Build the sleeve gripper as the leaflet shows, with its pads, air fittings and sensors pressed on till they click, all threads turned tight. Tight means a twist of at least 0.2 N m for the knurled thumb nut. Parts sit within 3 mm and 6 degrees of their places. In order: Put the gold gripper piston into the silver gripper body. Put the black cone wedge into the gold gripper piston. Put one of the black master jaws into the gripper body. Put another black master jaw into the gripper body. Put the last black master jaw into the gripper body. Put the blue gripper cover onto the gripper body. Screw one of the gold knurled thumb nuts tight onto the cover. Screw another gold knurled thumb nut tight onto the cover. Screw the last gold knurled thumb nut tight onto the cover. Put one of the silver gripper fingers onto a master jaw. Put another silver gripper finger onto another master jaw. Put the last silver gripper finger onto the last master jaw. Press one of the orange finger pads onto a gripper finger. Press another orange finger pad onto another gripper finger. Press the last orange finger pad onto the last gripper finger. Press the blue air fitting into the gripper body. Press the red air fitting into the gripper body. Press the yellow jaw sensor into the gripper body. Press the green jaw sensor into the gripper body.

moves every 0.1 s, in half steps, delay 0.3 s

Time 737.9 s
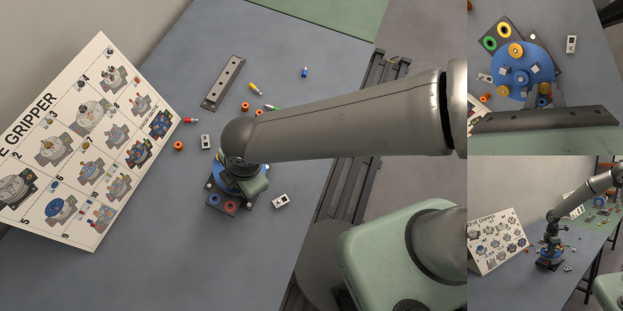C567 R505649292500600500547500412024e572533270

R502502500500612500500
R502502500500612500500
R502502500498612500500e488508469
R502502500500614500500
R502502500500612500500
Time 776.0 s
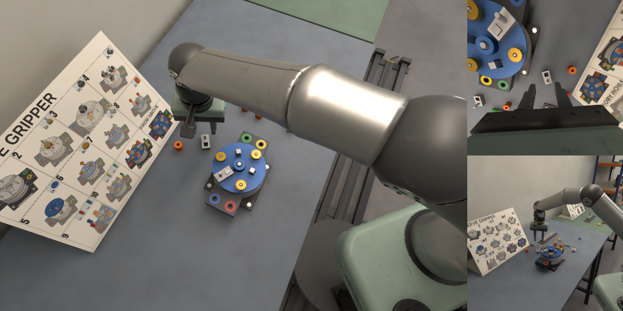C567 R481651330501600500400501499038e545556274

hold
hold
R500530500
R500558500
R500562500
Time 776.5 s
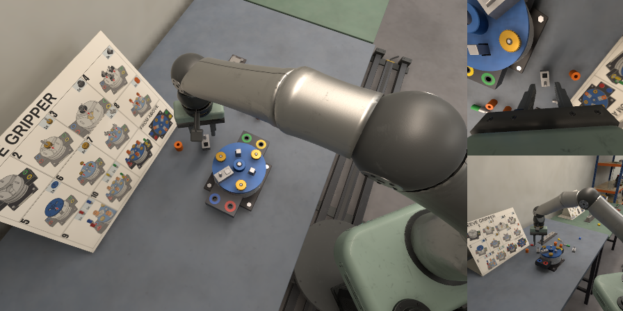C567 R481657331500600500401500486038e543560278

R500550500
R500528500
hold
R500500498
R500500500500500500462
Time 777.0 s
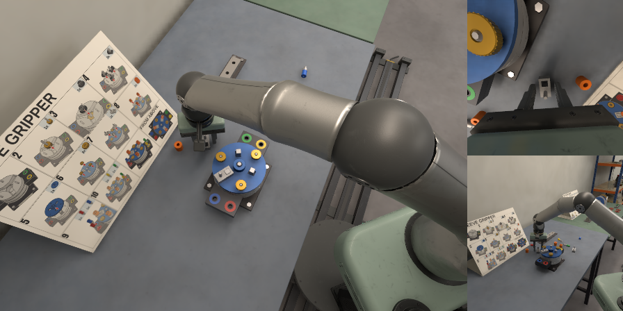C567 R481671331500600500401500486038e540566280

hold
R500500500
hold
hold
hold
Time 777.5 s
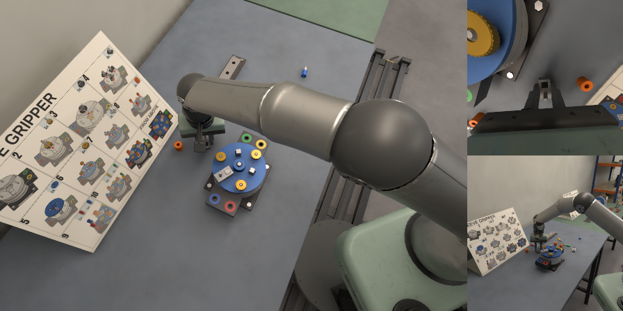C567 R481671331500600500401500486021e540566280

R500476500
R502448498
R510416492500502500500
R521396486500504500500e537440469
R544392474500506500500e551428461
R563406460500506498500
R579436451500506498500
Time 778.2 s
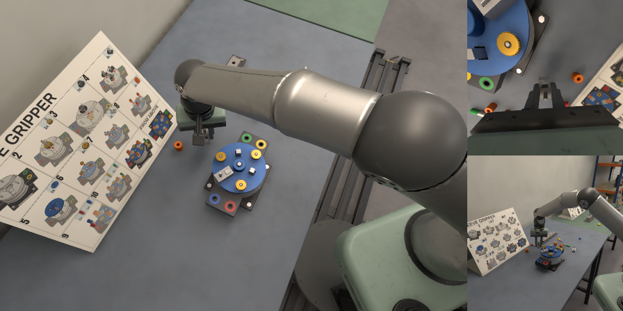C567 R482657330500600500401500487021e543560278

R584468446
R563506460498502498500
R533530480
R509528494
hold
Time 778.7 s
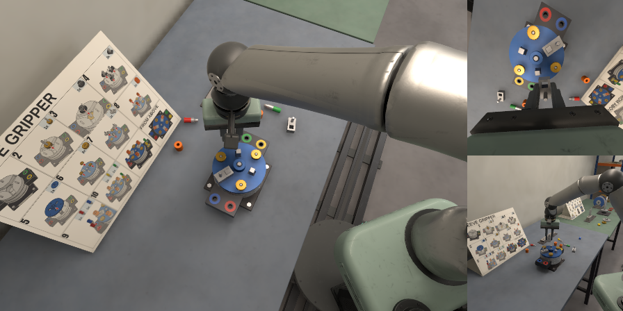C567 R501639318499600500400499492021e561540266

hold
hold
hold
R500504500
R500508500500502502500
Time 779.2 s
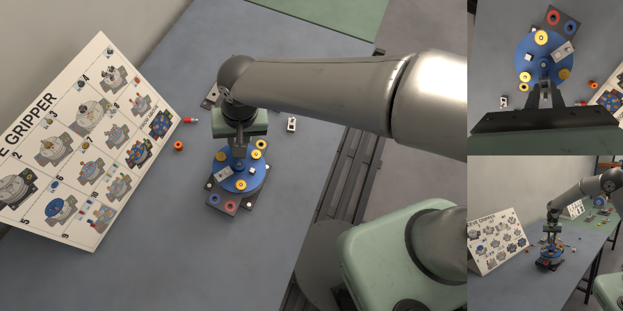C567 R503643316500600500400500492021e563539266

R500510500
R500510500500500500500
R500514500
R500518500
R500520500
R500518500
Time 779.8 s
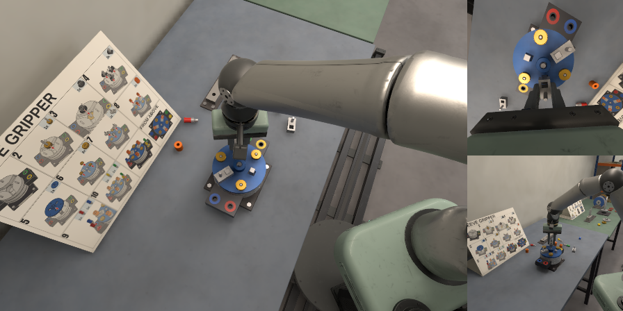C567 R503645316500600500400500493021e562539266

R500510500
hold
hold
R500502502500500500510
R500502502500500500507
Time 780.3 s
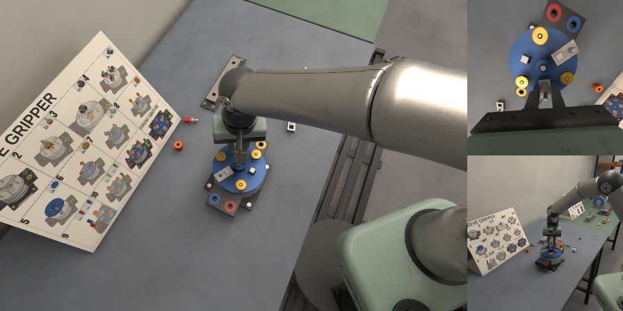C567 R503650316500600500400500493021e560541266

hold
hold
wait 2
R500466500
R505434503500500500504
R534422523500506500500
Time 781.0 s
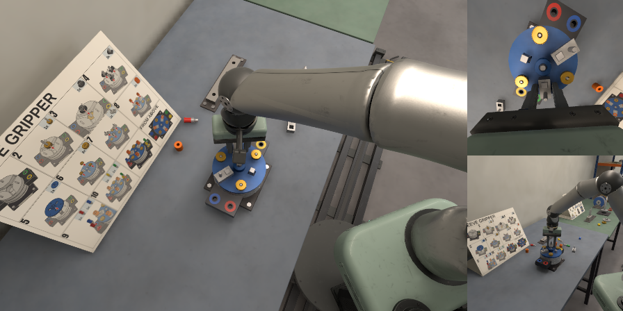C567 R503650316500600500400500493028e560541267

R564430548500510500503
R589458565500512500500e550472514
R602494573500514500503e534482521
R601526575500516500500
R599548575500516498500
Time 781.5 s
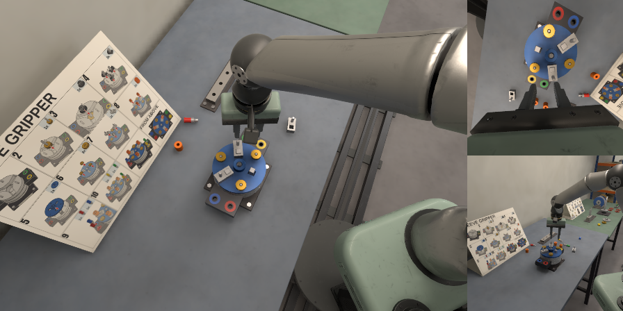C567 R511635322500600500400500497035e570534267

R585574564500514498500
R566590548500512500500
R541582529500510500500
R518562512502506500500
R505534503502504498500
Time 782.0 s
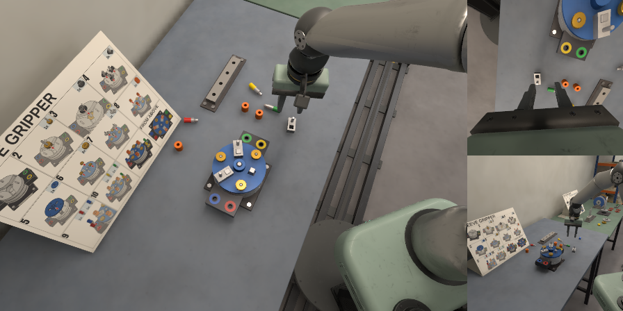C567 R537643341500600500401500511038e574533276

hold
R500500500500500500500
hold
hold
R498528500
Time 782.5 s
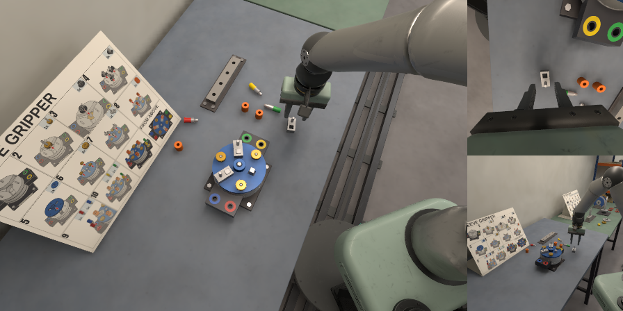C567 R543657345500600500401500517038e568538282

R500556500
R500562502e469530522
R500550500
R500530500
hold
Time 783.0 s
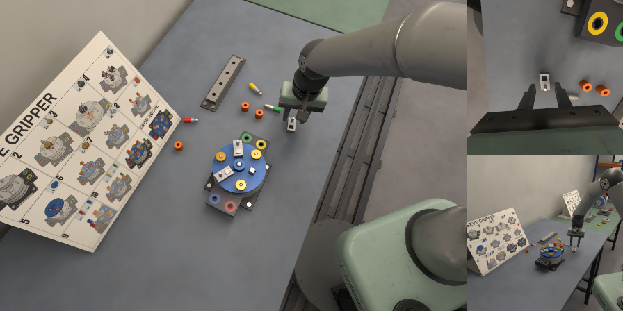C567 R543664345500600500401500516038e566541285

hold
R498500500500500500462
R500500500
hold
hold
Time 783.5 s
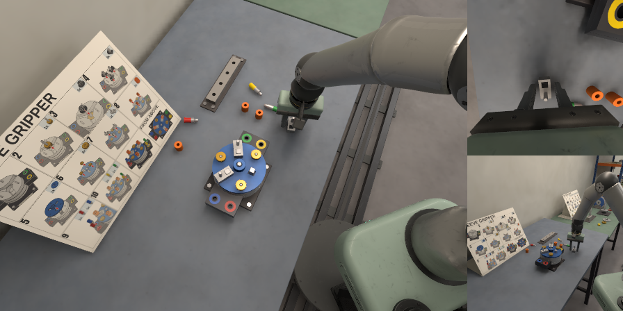C567 R543671345500600500401500516038e562544288

hold
hold
R498474500500506500500
R496446497500516500500
R491416484500542500500
R480398469500570500500
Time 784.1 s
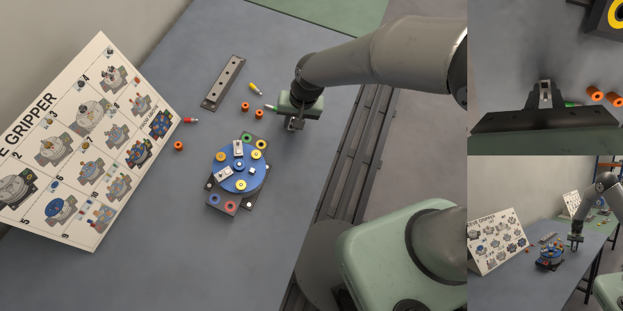C567 R543670345500600500401500517021e562544288

R467400449500586500500
R457414432498592500500e518478412
R451434421498594500500
R444450413498596498500
R441466409500596498500
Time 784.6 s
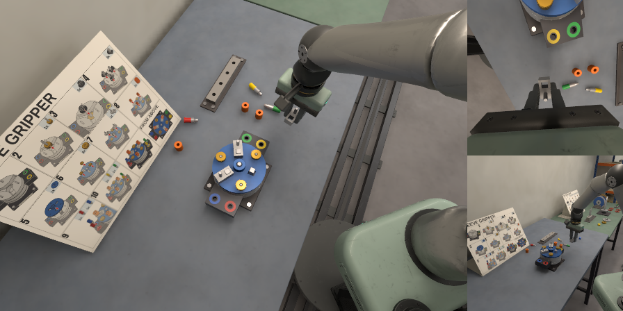C567 R538646337499600500427499568021e569535272

R436480403500594500500
R437500400500590500500e478526416
R439520406498580500500e468536418
R458538436500556500500
R483544472500530502500
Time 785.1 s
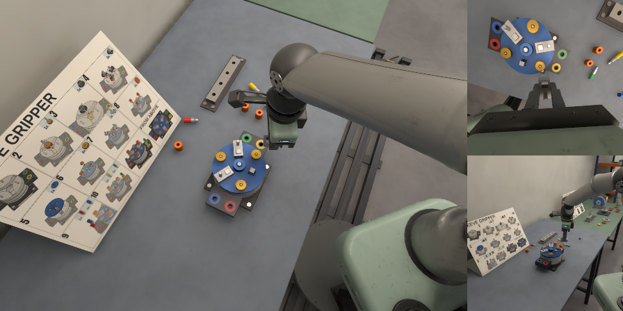C567 R521635312500600500509500600021e570535249

R497528493500512502500
R500508500
hold
hold
R500504500
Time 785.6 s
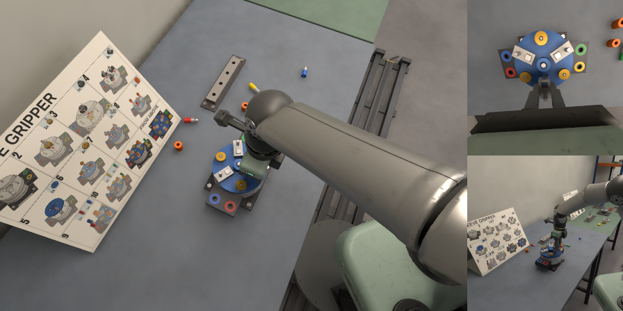C567 R514643300500600500544500590021e563542237

R500508500
R502510500
R502510500
R500514500
R500518500
R500520500
